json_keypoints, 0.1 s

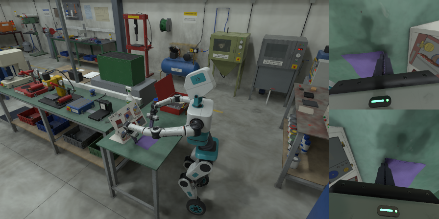R 545 -55 19, 10 33 -94, -95 30 1, 2. L 612 168 19, -11 -33 -94, 95 -30 -1, 3. Base. Camera -59 1495 1219, 24 -83 -50, -96 -27 0
{"right": {"points": [532.9, -94.8, 131.5, 555.2, -58.5, 18.8, 533.8, -51.8, 18.9]}, "left": {"points": [624.9, 207.2, 131.1, 622.9, 164.0, 18.6, 600.6, 171.1, 18.7]}, "base": [0.0, 0.0, 0.000]}

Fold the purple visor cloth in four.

{"right": {"points": [531.8, -94.0, 132.1, 567.3, -61.9, 19.4, 520.9, -47.4, 19.4]}, "left": {"points": [624.9, 208.1, 131.5, 634.3, 162.0, 18.8, 590.9, 175.5, 18.8]}, "base": [-0.1, 0.0, 0.000]}
